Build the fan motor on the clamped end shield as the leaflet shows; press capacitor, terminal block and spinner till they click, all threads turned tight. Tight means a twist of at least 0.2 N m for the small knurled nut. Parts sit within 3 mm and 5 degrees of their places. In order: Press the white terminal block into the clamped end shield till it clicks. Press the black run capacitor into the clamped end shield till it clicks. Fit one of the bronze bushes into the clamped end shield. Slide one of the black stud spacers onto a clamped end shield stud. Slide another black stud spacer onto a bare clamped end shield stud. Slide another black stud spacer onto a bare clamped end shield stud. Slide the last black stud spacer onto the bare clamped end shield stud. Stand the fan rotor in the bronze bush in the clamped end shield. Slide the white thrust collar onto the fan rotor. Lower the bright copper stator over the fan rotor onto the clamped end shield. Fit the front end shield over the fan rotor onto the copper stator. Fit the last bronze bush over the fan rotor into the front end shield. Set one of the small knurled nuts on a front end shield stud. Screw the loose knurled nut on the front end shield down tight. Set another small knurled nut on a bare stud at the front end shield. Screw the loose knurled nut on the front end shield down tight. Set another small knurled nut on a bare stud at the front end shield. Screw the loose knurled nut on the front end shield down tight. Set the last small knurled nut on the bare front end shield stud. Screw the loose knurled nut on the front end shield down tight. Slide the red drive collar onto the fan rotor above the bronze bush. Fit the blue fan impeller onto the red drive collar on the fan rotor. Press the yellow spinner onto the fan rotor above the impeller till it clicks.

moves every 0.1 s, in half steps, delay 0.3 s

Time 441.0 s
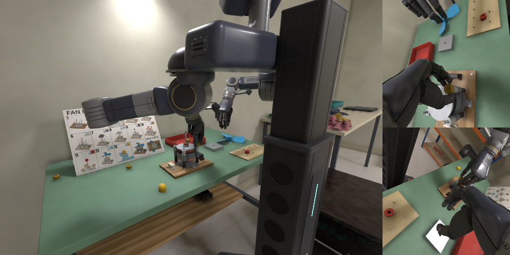C515 R544559475500600500445500416040t515519624i524574625m506574625r490541566l479539559e631502488 L505568435491599492468490406021t515474625i524438626m506437625r490460566l479461560e428523385

L500500496500510500500t501490498i499505498m500502498l500500499
L500502494500538500500t501482495i498508497m500505497r500500497l500500497e492478471
L500502494499572502500t502477493i498512496m500509496
L500500494500588500500r500500497l501500497
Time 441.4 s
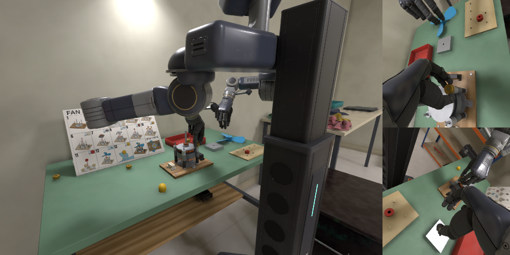C515 R544559475500600500445500416040t515519624i524574625m506574625r490541566l479539559e631502488 L505568435491599492463490408020t515475625i524440626m506440626r490460566l479461560e427523384

L500500496500592500500t502480494i498512495r500500497l501499498
L500500496500594500500l501499498
L500500496500598500500r500500497l500500498
L500500496500606500500
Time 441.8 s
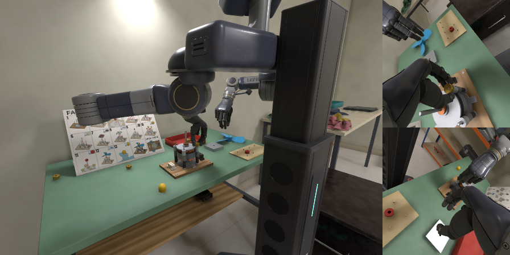C515 R544559475500600500445500416040t515519624i524574625m506574625r490541566l479539559e631502487 L505568434488599498422489439017t515472624i525440626m507440625r491460562l479460556e426519378

L498500495500612500500r499500497l500500498
L498500495499614502500e526500584
L497500497499616502500t501480494r500499498l500499498e530476590
L497500497499614502500e536472588
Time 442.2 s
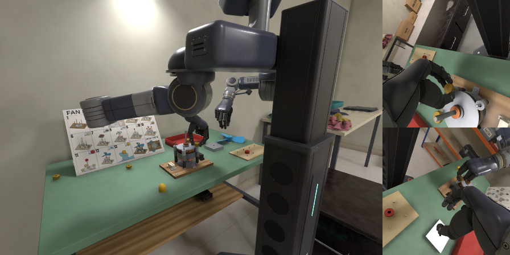C515 R544559475500600500445500416040t515519624i524574625m506574625r490541566l479539559e631502488 L505568434490599507401489511016t516472624i525440625m507441625r491460559l479460554e427523384

L496500498500576500500
L498500499500530500500r499499499l500499499
hold
hold
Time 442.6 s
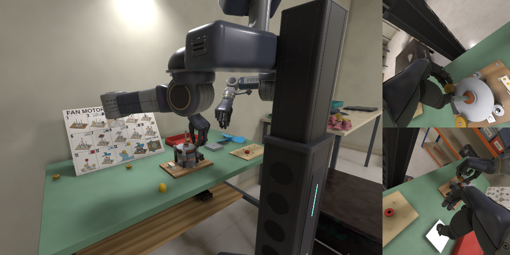C515 R544559475500600500445500416040t515519624i524574625m506574625r490541566l479539559e631502488 L505568434499599512441490580016t516472624i525440625m507441625r490459557l478459552e434520402

L500500500501496503500t500486496i498510497m499506497r500499500
L500498500501488503500t500494499i499504499m500502499
L500492500500448500500t500501500i500499500m500499500r500501500e482500465
L503488499500404500500t500502500i500498500m500499500r500501500e464496429
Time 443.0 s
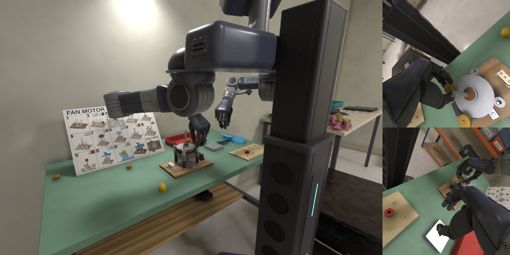C515 R544559475500600500445500416040t515519624i524574625m506574625r490541566l479539559e631502487 L505568434500599512446490583016t516472624i525440625m507441625r490458556l478458551e435520405

L503490499502384501500t500503500i500498500m500498500e462496413
L503496499502382501500t500503500i500498500e465492410
L502498501501386498500t500501500
L502498501501392498500t500499500i500497500m500497500r500500501l500501501
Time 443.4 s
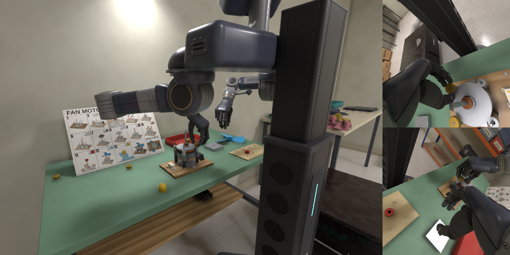C515 R544559475500600500445500416040t515519624i524574625m506574625r490541566l479539559e631502487 L505567434493599510413489548021t516473625i525437626m506438626r490459556l478458551e431519398

L502498501501400498500t500498500i499497500r500502503l501502503e487468452
L503498499503408499500r500501506l500501502
L501500498501412498500m500499500r500500504l501501505e501516492
L500506500501408498500r500500503e512592513
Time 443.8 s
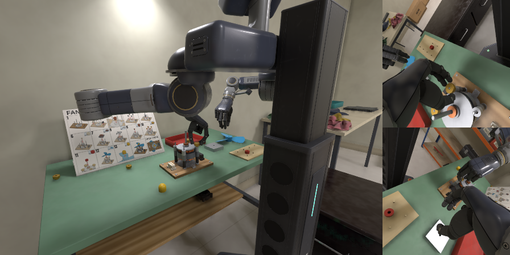C515 R544559475500600500445500416040t515519624i524574625m506574625r490541566l479539559e631502487 L505566434488599501406489467024t516475625i525435626m507436626r490459557l478459552e426516381

L499510502502404501500t499499500r500500502l501501504e530632542
L499506502502430501500r500500502e531600541
L500502500500470500500r500500502l500500502
Lr500500502
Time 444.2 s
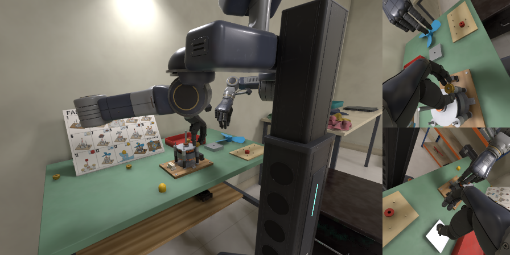C515 R544559475500600500445500416040t515519624i524574625m506574625r490541566l479539559e631502487 L505567434490599494449489415025t516474625i524433626m507434626r490460562l479460557e426521379

Ll500500501
Li500504500m500502500r500500501
L501500498500502500500i500507500m500506500
L501500498500504500500i500507500
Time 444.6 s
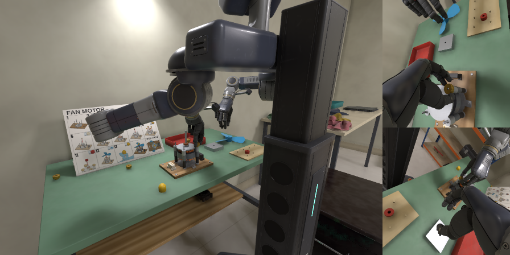C515 R544559475500600500445500416040t515519624i524574625m506574625r490541566l479539559e631502488 L505568435492599492469489405025t515474625i524433626m507434626r490460565l479461559e430534384

L501500498500506500500i500507500m500506500
L499500497500506500500t500497499i499503499m500502499
L500500496500506500500t501489498i499505498m499504498r500499499l500500499
L500500496500506500500t502481495i498508496m499507496r500500497l501500497
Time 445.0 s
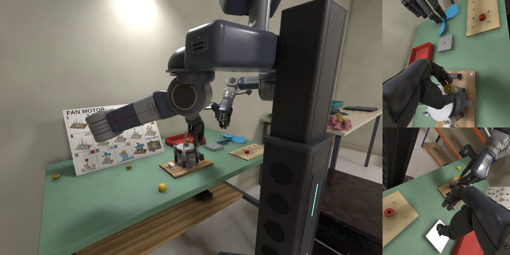C515 R544559475500600500445500416040t515519624i524574625m506574625r490541566l479539559e631502488 L505568435491599492467489406020t515474625i524439626m507439626r490460565l479461559e430534384

L502500496500532500500t502478493i498511496m499509495e482458480
L502500494500570500500r500500497l501499497e468398463
L502500494500590500500m500510496r500500497l500500498e473376470
L502498496500590500500i498511496l500500498e489426489
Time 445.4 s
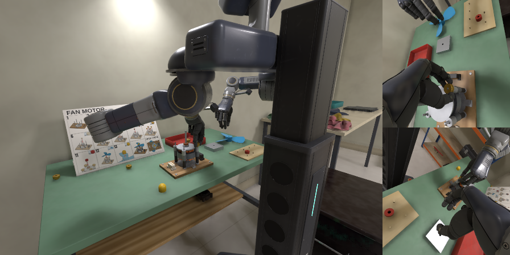C515 R544559475500600500445500416040t515519624i524574625m506574625r490541566l479539559e631502488 L505568435491599492460489409016t515471624i524441625m506440625r490460564l479461558e430534383

L502498496500588500500t501481494r500500497l500500498
L500500496501596498500
L500500496501604498500t500480494r500499497l500499498
L500498496500610500500e521518571
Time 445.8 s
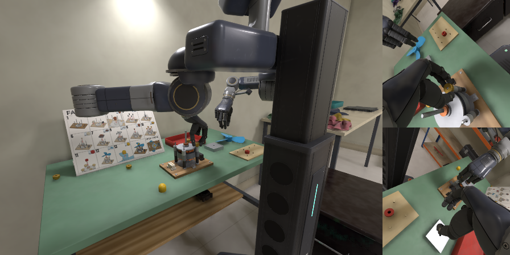C515 R544559475500600500445500416040t515519624i524574625m506574625r490541566l479539559e631502488 L505568434487599499414488451015t516470624i525440626m506440625r490460560l479461555e425513378

L500500496499614502500
L499500497500616500500r500499499l500499498e533498589
L497500497500616500500
L499500497501586503500
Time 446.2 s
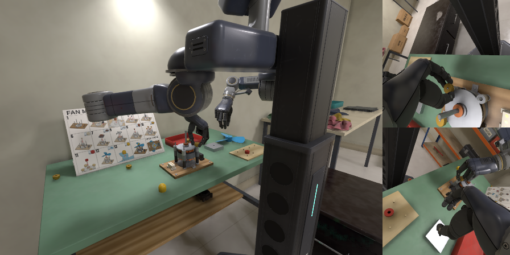C515 R544559475500600500445500416040t515519624i524574625m506574625r490541566l479539559e631502488 L505568434491599508404489527015t515471624i525441625m506440625r490459557l479460553e428519388

L501498498501538503500r499498499
hold
hold
Lt499481494m500509496
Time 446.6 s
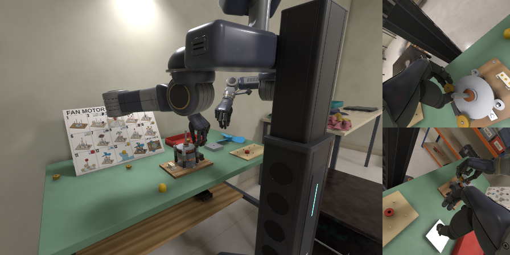C515 R544559475500600500445500416040t515519624i524574625m506574625r490541566l479539559e631502488 L505568434499599512445490583015t516471624i525441625m506440625r490459556l478459551e435519404

L500500500500498500500t500491497i498505498m500504498
L500498500500488500500t500501500i500499500m499500500e496492494
L503492499502448501500t500502500i500499500m500499500
L503488499502406501500t500503500i500498500m500498500e464496429
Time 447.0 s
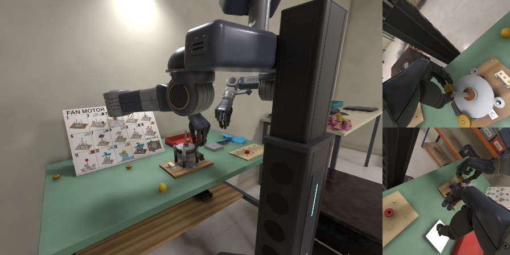C515 R544559475500600500445500416040t515519624i524574625m506574625r490541566l479539559e631502487 L505568434499599512445490583015t516471624i525441625m506440625r490457556l478459551e435519405

L502490501500386500500t500503500i500497500m500496500e463494416
L500496500500384500500e468492414
L503498499501388498500t500499500m500497500r500500501
L503500499501392498500i499498500r500501502l500501501e482474432
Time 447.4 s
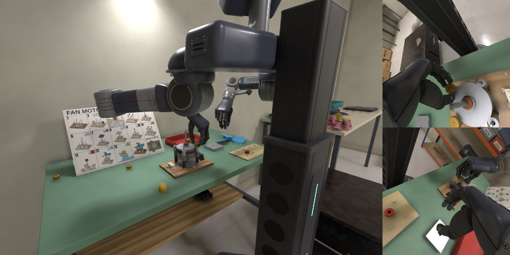C515 R544559475500600500445500416040t515519624i524574625m506574625r490541566l479539559e631502487 L505567434493599510413489548021t515474624i525438626m506438625r490457556l478459551e431518397

L500500500501400498500r500502506l501502505
L500500500500408500500r500501504l500501504
L501500498500412500500r500503504l501501506e500510496
L500504500502410501500r500502504e508580516
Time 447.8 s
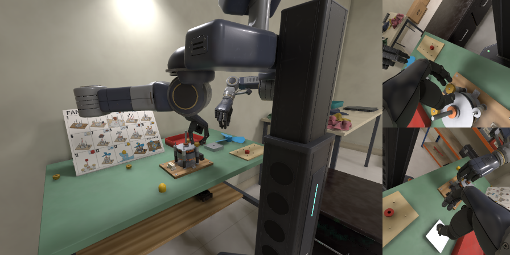C515 R544558475500600500445500416040t515519624i524574625m506574625r490541566l479539559e631502487 L505566434488599501406489467024t515474624i525435626m506434625r490458557l478459551e426514381

L499508502502408501500l501501504e525628540
L499506502503430499500l500500502e529602540
L500504500501466498500t500499500r500499501
Lr500499501
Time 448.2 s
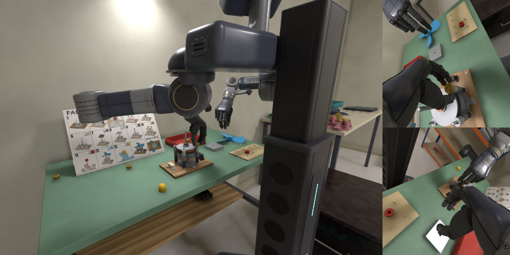C515 R544558475500600500445500416040t515519624i524574625m506574625r490541566l479539559e631503488 L505567434489599494448489415025t515474624i524434626m506434625r490461564l479461558e426518379

L501500498499500502500t499498500r500499501
hold
Li499502500m501501500
L501500498500502500500t500499500i499507500m501505500
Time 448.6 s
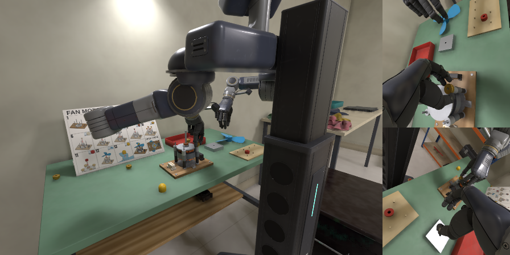C515 R544559475500600500445500416040t515519624i524574625m506574625r490541566l479539559e631502488 L505568435492599492469490405025t515474625i524434626m506434625r490460565l478461560e429531384

L501500498500504500500
L501500498500506500500i500507500m500506500
L499500497500506500500i500503500m500506500
L499500497500504500500t500493499i500504499m499502499
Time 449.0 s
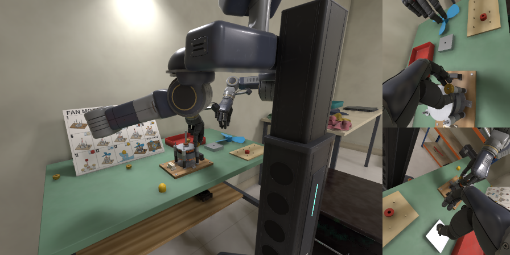C515 R544559475500600500445500416040t515519624i524574625m506574625r490541566l479539559e631502488 L505568435492599492468490406021t515474625i523438626m507437626r490460566l478461560e429531385

L500500496499506502500t501485496i499507497m499505497r500500498l501500498
L500500494499530502500t501478493i498510496m499508495r500500497e488462482
L502502494500568500500t501478493i498511495m500509495r500500497l501500497e473402461
L502500494500588500500i498512496m500510496r500500497e475372466
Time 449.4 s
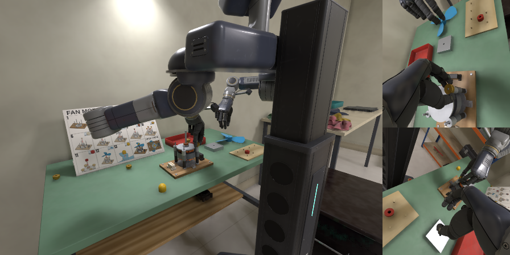C515 R544559475500600500445500416040t515519624i524574625m506574625r490541566l479539559e631502487 L505568435491599492464490407018t515473625i524441626m506440626r490460566l478461560e429531384

L500500496500588500500r500500497l501500497e491422485
L500500496501586498500r500500497
L499500497501590498500r500500497l500500498
L499500497500598500500r500499497l500500498
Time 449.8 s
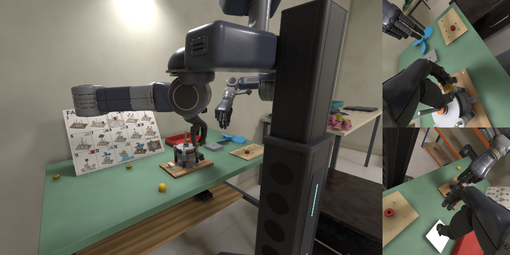C515 R544559475500600500445500416040t515519624i524574625m506574625r490541566l479539559e631502488 L505568434487599497424488436016t515471624i524441626m507439625r490460562l479461556e425513379

L497500497500606500500e515522560
L497500497500612500500r500499498l500499498
L499500497499614502500e531508588
L498500499499616502500
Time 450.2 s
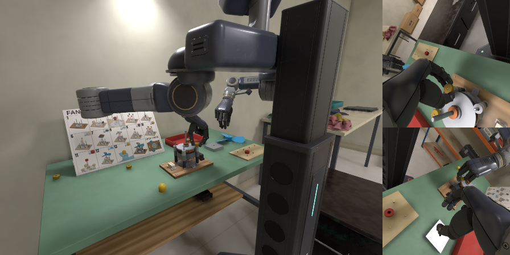C515 R544559475500600500445500416040t515519624i524574625m506574625r490541566l479539559e631502488 L505568434489599506401489500016t516471624i525441626m507440625r490460558l479461553e426515383

L498500499500600500500r499499499l500499499e539496579
L500500500500554500500
hold
Lr500498499l500499499
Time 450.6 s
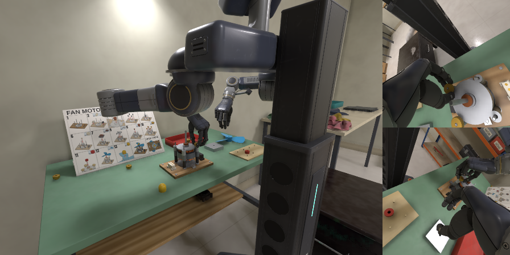C515 R544559475500600500445500416040t515519624i524574625m506574625r490541566l479539559e631502488 L505568434498599512434490575016t516471624i525441626m507440625r490459557l479460552e432517400

hold
Lt500487497i498507498m499506498r500499500
L500500500502498501500t500498500i500501500m500501500r500501501l500501501
L502498501502478501500t500501500i500499500m500499500
L504492502500434500500t500502500i500498500m500498500e477498456
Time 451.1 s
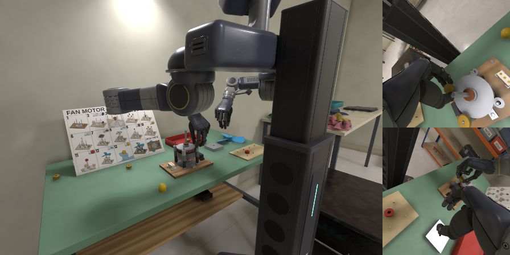C515 R544559475500600500445500416040t515519624i524574625m506574625r490541566l479539559e631502488 L504568434499599512445490583016t516471624i525441626m507440625r490457556l478458551e435517405

L504490502500398500500t500503499i500497499m500497499e462494424
L503492499500384500500t500504499i499498499m500497499e463494411
L503496499500384500500t500501500i499499499e471486417
L503498499500388500500t500499500i500497500m500498500r500501501l501500501
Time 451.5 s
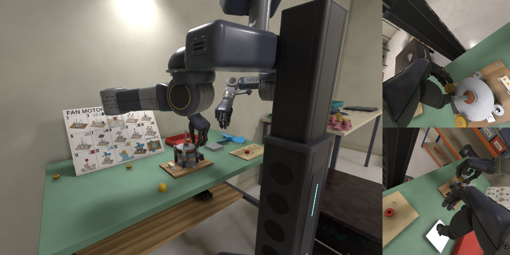C515 R544559475500600500445500416040t515519624i524574625m506574625r490541566l479539559e631502487 L505567434496599511428490569020t516473625i525438627m507437626r490458557l478459551e432516401

L502498501503394499500t500497500i500496500r500502503l501502503e485452440
L500500500503406499500t499498500i500498500r500501506l501502505e491436458
L501500498501416498500
L501502498500420500500i499500500r500500503l501500503e500494500
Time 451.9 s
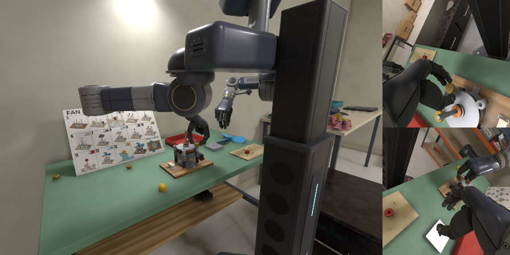C515 R544559475500600500445500416040t515519624i524574625m506574625r490541566l479539559e631503487 L505567434488599504401489489025t516475624i524436626m507434625r490458557l478459552e426513384

Re497502501 L500504500500418500500r500500502e501560518
L499508502501414498500r500500502l500500502e511612537
L499506502503430499500r500500502l500500502e518600542
L500502500502466501500t500499500r500500502
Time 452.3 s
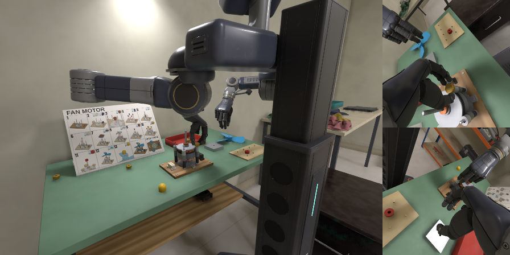C515 R544559475500600500445500416040t515519624i524574625m506574625r490541566l479539559e631502488 L504567434488599496429489430025t515473624i524433626m507434625r490459563l479461557e425504379

hold
hold
hold
L501500498500502500500t500499500i500506500m500505500
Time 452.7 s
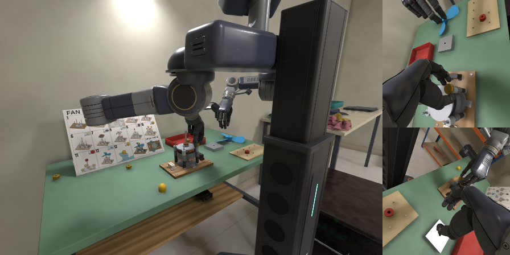C515 R544559475500600500445500416040t515519624i524574625m506574625r490541566l479539559e631502488 L504568435492599492468490406026t515474624i523433626m507434625r490460565l479461559e427521385

L501500498500504500500
L501500498500506500500i500506500m500505500
L501500498500506500500i500506500m500505500
L501500498500504500500i500504500m500505500
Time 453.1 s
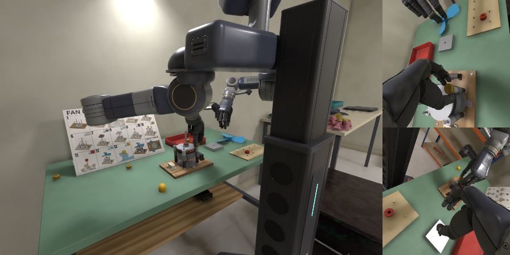C515 R544559475500600500445500416040t515519624i524574625m506574625r490541566l479539559e631502487 L504568435491599492468490406025t515474624i523434626m507435625r490460566l479461559e427521385

L502500496500512500500t501495499i500503499m500501499
L502502494499544502500t501486497i499505498m499504498r500500498l500500499e489460474
L501502492497576501500t502479494i498509496m499507496r500500497l501500497e484404465
L500500494500584500500t502478493i498510496m499508496e492406471
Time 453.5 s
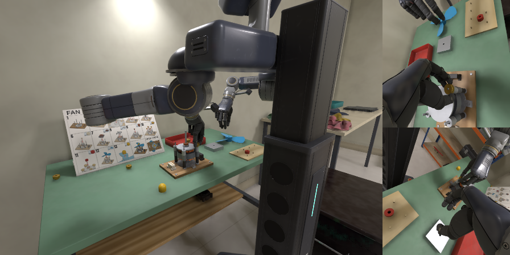C515 R544559475500600500445500416040t515519624i524574625m506574625r490541566l479539559e631502488 L505568435491599492464490407020t515475625i524440626m507440626r490460566l479461559e427521384

L500500496501582498500t502481494i498512496m500509496r500500497l501499497
L500500496501584498500r500500497
L500500496500590500500l500500498e503536525
L500500496500596500500t500481494r500500497l500500498
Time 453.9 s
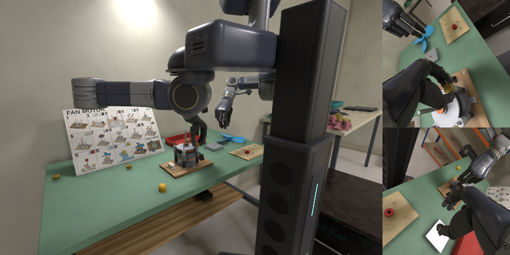C515 R544559475500600500445500416040t515519624i524574625m506574625r490541566l479539559e631502487 L505568434488599497426489433016t515471624i524439626m506440625r490460563l479461557e425507379

L500500496500600500500e516528561
L500500496500602500500i498512495r500499497l500499498
L497500497501604503500e527510578
L497500497502604501500e534500581
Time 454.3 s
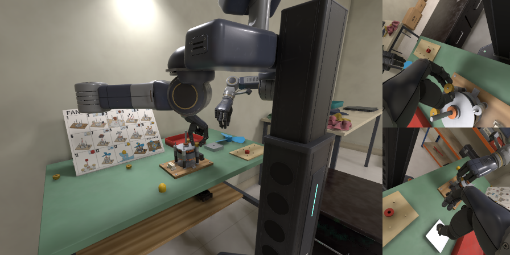C515 R544559475500600500445500416040t515519624i524574625m506574625r490541566l479539559e631502488 L505568434489599505401489494016t516471624i524439626m506441625r490460560l479461554e426513383

L497500497502602501500m500508496r500499499l500499499
L498500499499588502500e539490570
L498500499499550502500
Lr499499499l500499499
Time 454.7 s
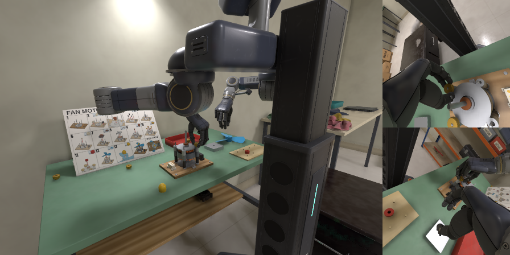C515 R544559475500600500445500416040t515519624i524574625m506574625r490541566l479539559e631502488 L505568434496599511425490565016t515472624i524440625m506441625r490459557l478460552e432515399

L501500498502502501500
Lt500485496i498510497m499506498
Lt500492498i498506498m499503499
L500500500502496501500t500498500i500501500m500501500
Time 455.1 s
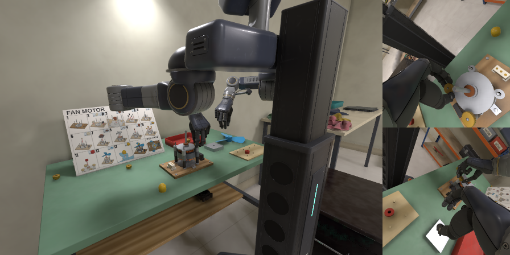C515 R544559475500600500445500416040t515519624i524574625m506574625r490541566l479539559e631502487 L505568434501599511458490590016t515471624i525440625m507441625r490458556l478458551e437514408

L500498500502482501500t500501500i500499500m501499500
L503492499502444501500t500502500i500498500m501498500e478500463
L503488499500412500500t500503499i500498499m500498499e467496439
L501490498500398500500e464498425
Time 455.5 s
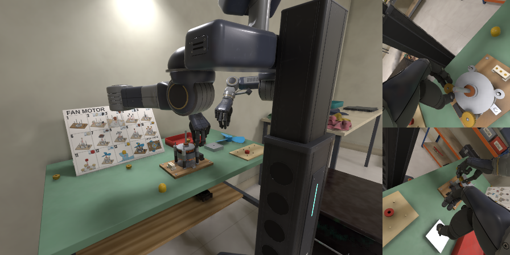C515 R544559475500600500445500416040t515519624i524574625m506574625r490541566l479539559e631502487 L505568434501599512457490590018t515472624i524439626m506440625r490457556l478458551e437514408

L501496498501396498500t500501500i500499500e468494420
L503500499501396498500t500498500
L502500501501398498500i499497500m500497500r500500502l501502503e481474430
L502500501502402501500t500498500i499498500r500502506l501503504
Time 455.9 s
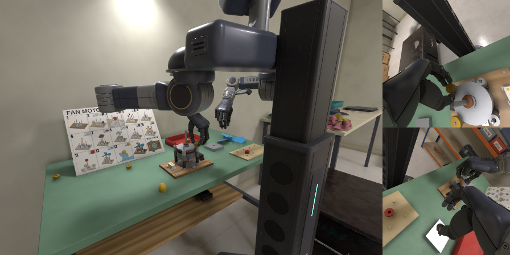C515 R544559475500600500445500416040t515519624i524574625m506574625r490541566l479539559e631502487 L505567434493599510415489552023t515475624i525436625m507437625r490457556l478458551e430514397

L500498500502406501500m500497501r500501505l500501504
L501498498501412498500l500501502
L501500498501418498500r501502503l500500502
L501502498501418498500r501502504e503524510
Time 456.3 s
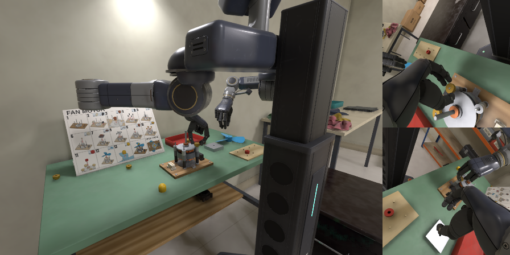C515 R544559475500600500445500416040t515519624i524574625m506574625r490541566l479539559e631502487 L505567434488599503403489478024t515474624i524434625m507435625r490458558l478460553e426508382

L500508500501414498500r500501503l501500502e504596528
L498510504501418498500e514616545
L499504502500450500500r500499501l500500502e512574535
Lr500499501l500500502
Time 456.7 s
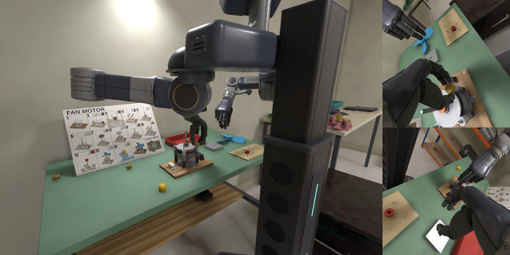C515 R544559475500600500445500416040t515519624i524574625m506574625r490541566l479539559e631502488 L505567434489599495435489424025t515473624i524434625m507433625r490461563l478460556e425504379

Lt500498500
hold
Lt501500500i500505500m500506500
Lt500501500
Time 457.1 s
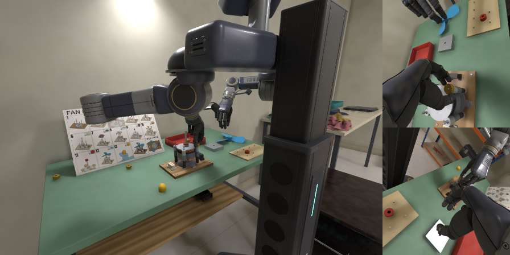C515 R544559475500600500445500416040t515519624i524574625m506574625r490541566l479539559e631502488 L505568435492599492469490406026t515474624i524434625m507433625r490460565l478460558e427520385

L501500498500504500500i500505500m500506500
L501500498500506500500i500505500m500506500
L499500497500506500500i500505500m500501499
L500500496500506500500t501496499i500502499m499503498
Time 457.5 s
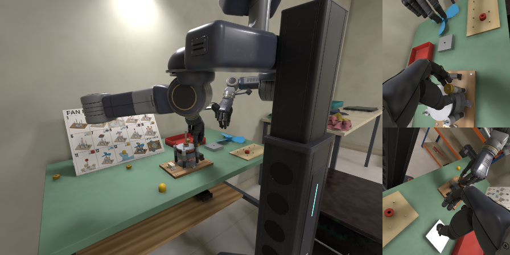C515 R544559475500600500445500416040t515519624i524574625m506574625r490541566l479539559e631502487 L505568435492599492468489406022t515474624i524437625m507438626r490460566l478460559e427520385

L500500496500514500500t501489498i499504498m499505497r500500498l501500499
L500502494499544502500t502482495i498508496m499509496r500500497l501500497e488456471
Re499500502 L503500493499574502500t501485496i498508497m500508497r500500497e488404467
L502500494500584500500i498508497r500500497l500500498e495410476
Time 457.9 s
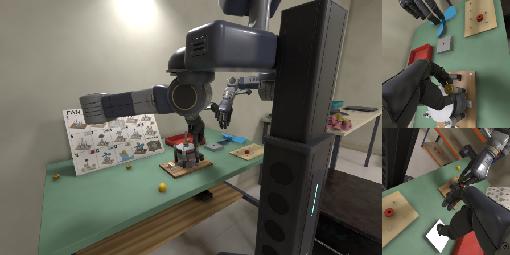C515 R544559475500600500445500416040t515519624i524574625m506574625r490541566l479539559e631502487 L505568435491599492464490407020t515475624i524440626m507440625r490460566l478460559e427520384

L500500496501582498500t500485496i498509497m500509496r500500497l500500498e499462487
L500498496501584498500t500483495i498510497m500510496r500500497l500500498
L500500496500590500500r500500497l501499498
L500500496500596500500r500499497l500499498
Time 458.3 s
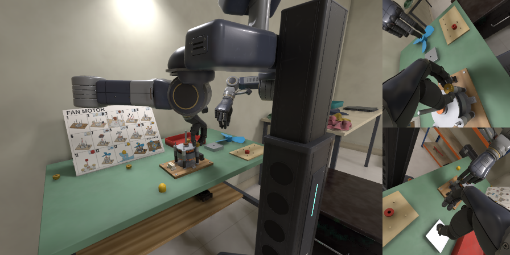C515 R544559475500600500445500416040t515519624i524574625m506574625r490541566l479539559e631502488 L505568435487599497426488434016t516472624i524440625m506441625r490460562l479460556e425506379

L498500495500600500500t499483495l500499498e515534558
L497500497500602500500
L497500497499602502500m499509496r499499498l500499498e529514579
L497500497499602502500e532498580
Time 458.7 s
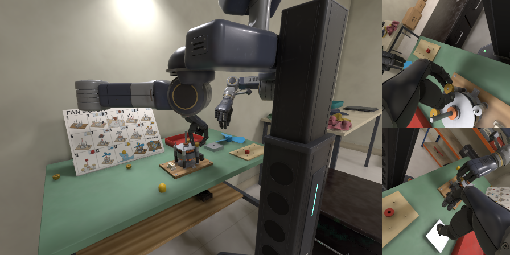C515 R544559475500600500445500416040t515519624i524574625m506574625r490541566l479539559e631502488 L505568434489599505401489494016t516472624i524440625m507441625r490460559l479460553e426511384

L496500498499602502500
L498500499499590502500t498483495r500498499e539498570
L498500499500552500500
L500500500
